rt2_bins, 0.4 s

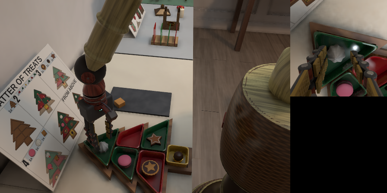R 564 255 844, 0 0 -100, -38 -93 0, 47. Camera 226 685 1481, 30 -70 -65, -92 -40 1

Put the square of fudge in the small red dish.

0 145 57 150 127 128 125 164
